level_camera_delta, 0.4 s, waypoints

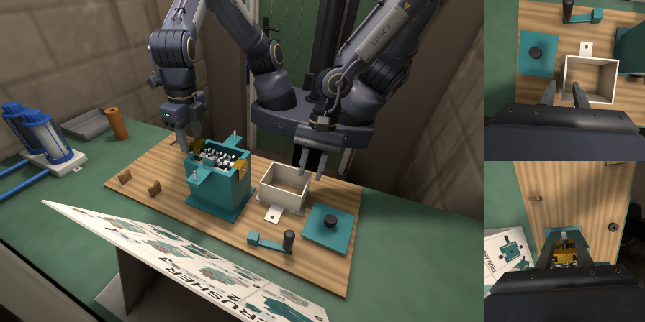R -139 337 492, 0 100 0, 46 0 89, 43. L 167 407 441, -15 94 -31, -89 1 45, 32. Camera 513, -1 63 77, 100 2 0

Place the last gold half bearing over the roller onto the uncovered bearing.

R500509500500500500490 L500500500500500500500
